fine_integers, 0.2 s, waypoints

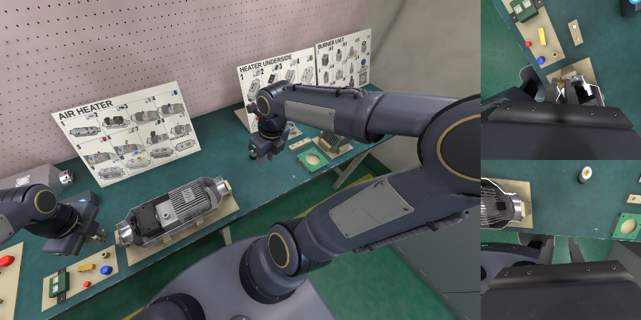R 311 -279 193, 0 0 -100, 16 -99 0, 30. L 341 234 134, 1 0 -100, 87 -50 1, 14. Base. Head -29 53. Camera 36 -36 672, 52 -29 -80, -49 -87 0
31056,-27950,19253,31296,2595,23,2959,34086,23417,13413,27170,15760,150,1362,0,0,0,-5073,9296

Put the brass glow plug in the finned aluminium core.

31077,-28003,19197,31339,2588,59,2959,33696,14481,16413,27180,15717,26,47,-17,-80,1,-5073,9296
